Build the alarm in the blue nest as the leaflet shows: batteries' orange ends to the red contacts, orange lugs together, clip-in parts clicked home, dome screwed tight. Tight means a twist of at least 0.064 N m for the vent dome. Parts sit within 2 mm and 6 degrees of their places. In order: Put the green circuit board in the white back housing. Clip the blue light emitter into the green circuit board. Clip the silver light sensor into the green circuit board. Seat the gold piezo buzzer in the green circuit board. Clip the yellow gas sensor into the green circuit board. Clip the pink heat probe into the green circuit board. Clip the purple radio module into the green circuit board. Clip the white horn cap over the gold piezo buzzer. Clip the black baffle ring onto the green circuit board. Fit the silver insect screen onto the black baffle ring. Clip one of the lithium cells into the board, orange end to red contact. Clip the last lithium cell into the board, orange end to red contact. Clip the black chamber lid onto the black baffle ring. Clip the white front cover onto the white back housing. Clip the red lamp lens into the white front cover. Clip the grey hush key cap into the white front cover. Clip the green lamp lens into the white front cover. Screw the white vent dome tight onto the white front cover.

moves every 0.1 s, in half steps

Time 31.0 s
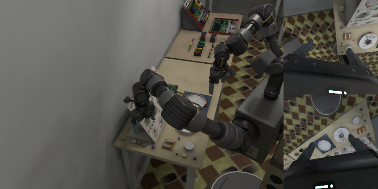C540 R574722519500600500432500427110e629641557 L474730465500600500568500573110e510657413

hold
R500496500 L500496500
R500488500e500488500 L500488500e500488500
R500474500e500474500 L500474500e500474500
R501462499e499462501 L500462500e499462499
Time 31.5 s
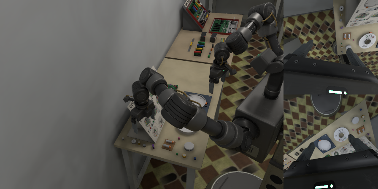C540 R574719519500600500432500427110e630638557 L474727465500600500568500573110e510654413

R501452499e501456499 L501452499e501456501
R500446500e504454496 L503446500e504452501
R501450501e503454497 L501450501e504454501
R501456501e500456500 L500456500e501456501
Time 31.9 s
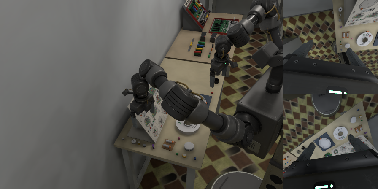C540 R574709519500600500432500427110e630629556 L474717465500600500568500573110e511645414

R500458500e500456500 L500458500e500456500
R500456500e500456500 L500456500e500456500
R500456500e500456500 L500456500e500456500
R500456500e500456500 L500454500e500456500
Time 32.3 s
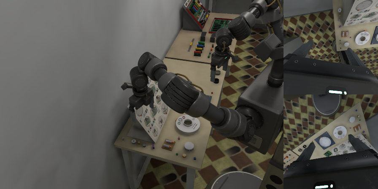C540 R574700519500600500432500427110e630620556 L474708465500600500568500573110e511636414

R500456500e500456500 L501456501e500456500
R500456500e500456500 L501456501e500456500
R500458500e499456501 L500458500e499458499
R500458500e499456501 L500458500e499458499
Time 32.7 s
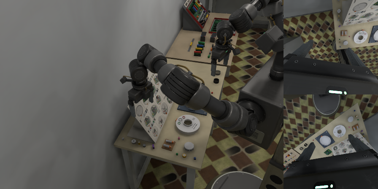C540 R574691519500600500432500427110e630611556 L474699466500600500568500573110e511627414

R503458500e500456500 L500458500e500456500
R503454500e500456500 L500454500e500454500
R501458501e499456501 L500456500e499456499
R500466500e493460504 L500466500e494462497
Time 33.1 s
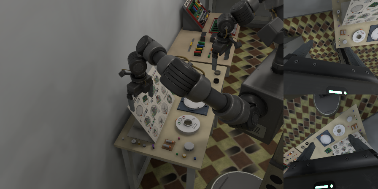C540 R574682519500600500432500427110e630602556 L474690465500600500568500573110e511618414

R500478500e494470503 L500478500e494472497
hold
hold
hold
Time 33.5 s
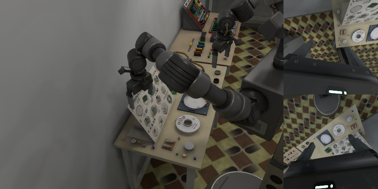C540 R574680519500600500432500427110e629598557 L474688465500600500568500573110e510614413

hold
hold
hold
B500500504
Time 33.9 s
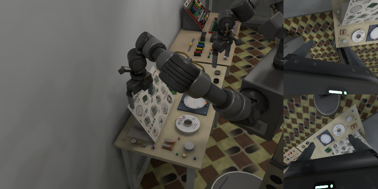C540 R574680519500600500432500427110e629598557 L474687465500600500568500573110e510614413

B500500515
B501500530
R499498496 L500500494 B502500544
B502500556
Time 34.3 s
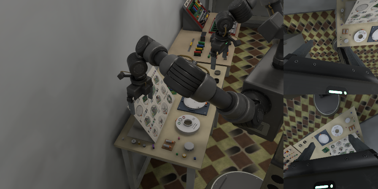C540 R570679516500600500437500422110e622598557 L475687454500600500563500578110e514614405

B502500567
B502500572
R502500499 L503498498 B503500575
B503500575
